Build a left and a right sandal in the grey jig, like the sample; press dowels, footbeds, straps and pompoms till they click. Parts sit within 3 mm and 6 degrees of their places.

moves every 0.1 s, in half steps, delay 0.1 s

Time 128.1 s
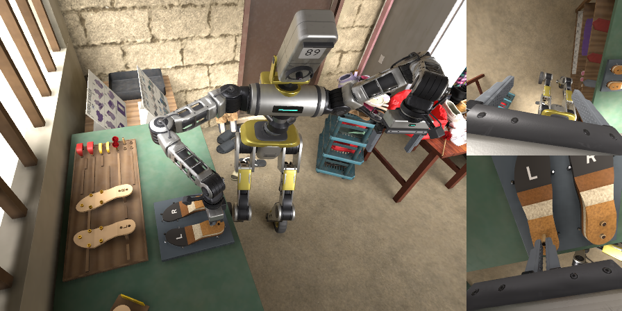C546 R497731385500600501470499595007e449669439 L625642400500600500400500495110e657607461

R500522500
R500520500
R500520500
R500516500
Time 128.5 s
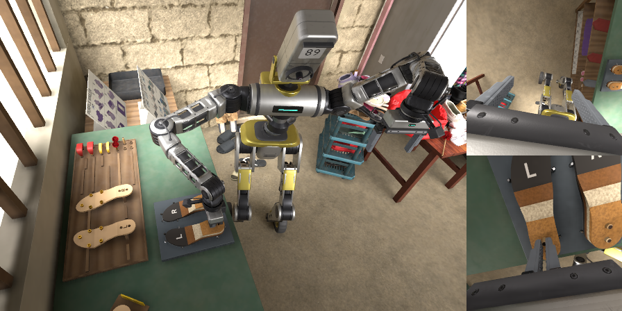C546 R496735385499600501470499595007e449671439 L625642400500600500400500495110e657607461

R500508500
hold
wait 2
R500502500500500500510
hold
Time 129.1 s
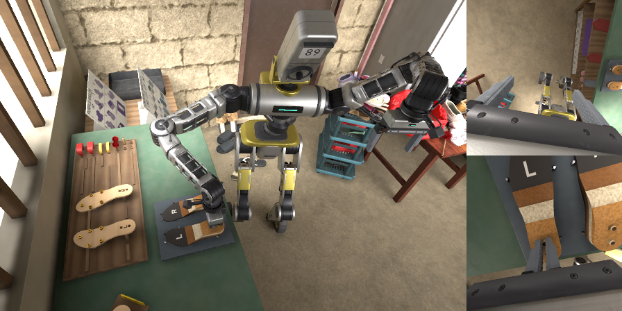C546 R496737385499600500470499595007e450672439 L625642400500600500400500495110e657607461

hold
hold
R502498501
R502490501
R500482500
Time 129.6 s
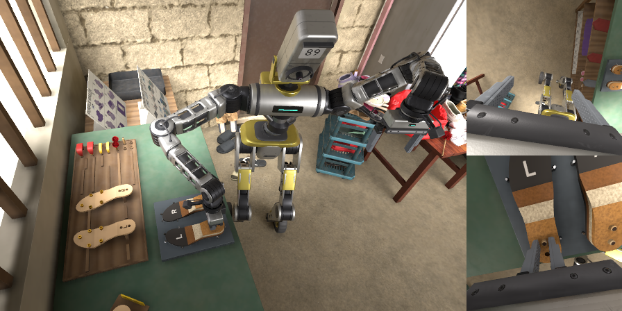C546 R496737385499600501470499595017e450672439 L625642400500600500400500495110e657607461

R498486499
hold
hold
hold
R500500500500500500483
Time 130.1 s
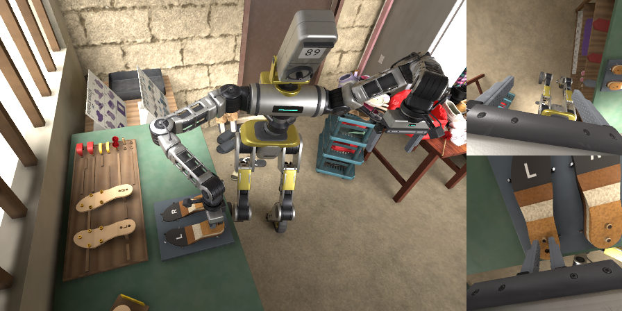C546 R496734385499600501470499595017e449671439 L625642400500600500400500495110e657607461

hold
hold
hold
R500502500
R500508500498500499500
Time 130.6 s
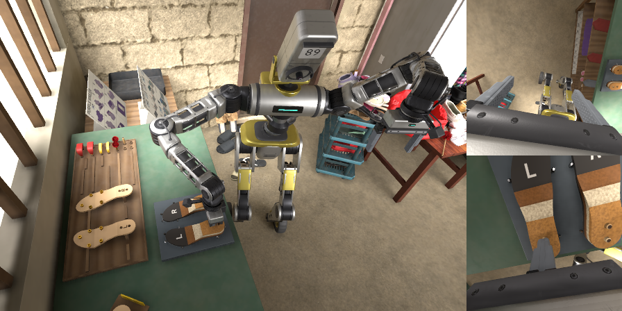C546 R496734385499600500470499595000e449671439 L625642400500600500400500495110e657607461

R499516502
R498522504503500499500
R496532507
R494542508506500501500
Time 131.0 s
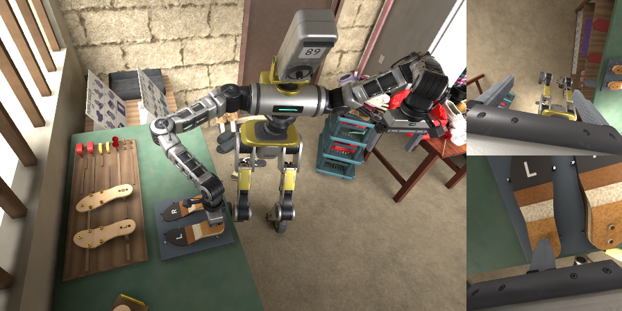C546 R497736385500600500470500595000e449671439 L625642400500600500400500495110e657607461

R493546510
hold
R496532507
R498506504502500501500
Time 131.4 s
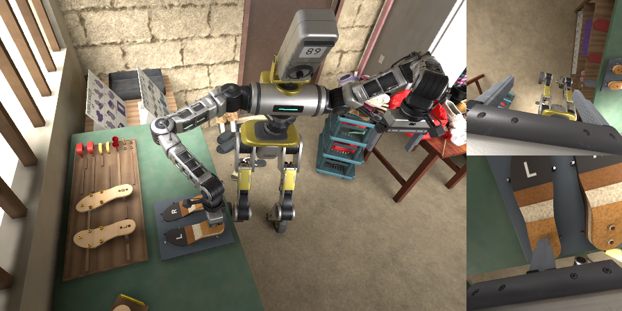C546 R496736385500600500470500595000e449672439 L626642401500600500400500495110e657607461

R500494500500500500500
R500492500
hold
hold
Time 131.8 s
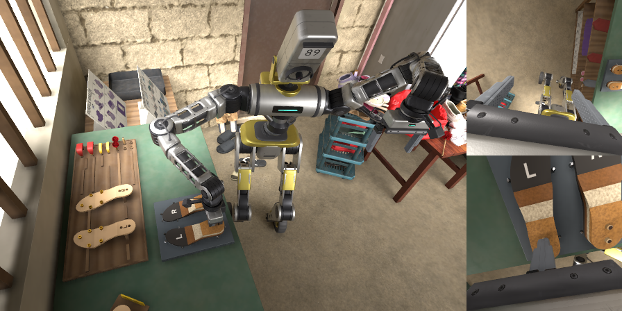C546 R496735386500600500470500595000e449672439 L625642400500600500400500495110e657607461

hold
R495486502500500500519
R486474506
R460474520
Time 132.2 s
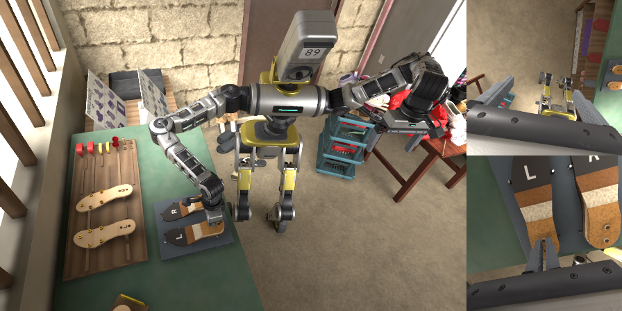C546 R495733386500600500470500595019e449671440 L625642400500600500400500495110e657607461

R434478531
R418484541
R413492547
R411498551500500500500
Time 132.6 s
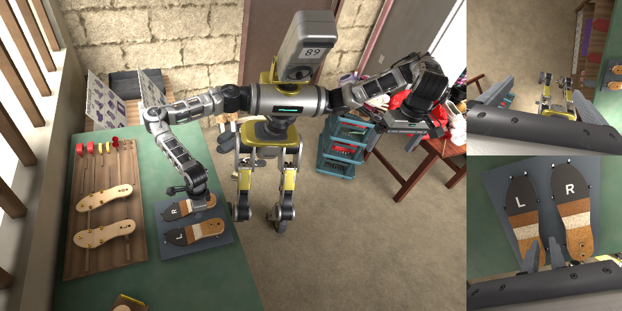C546 R480728393500600500470500595019e442668451 L625642400500600500400500495110e657607461

R410500552
R412500556
R414500557
R416502558
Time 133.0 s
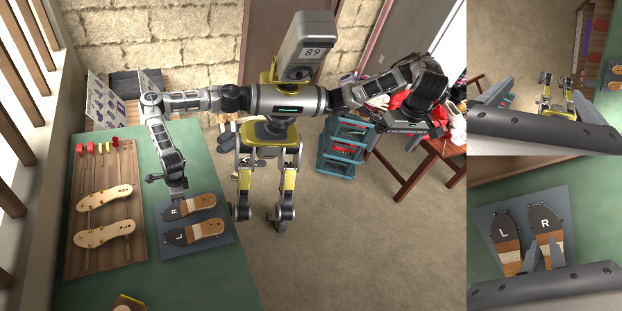C546 R460728405500600500470500595019e435666470 L625642400500600500400500495110e657607461

R417502561
R419500564
R420500567e503492576
R422502568e507496573
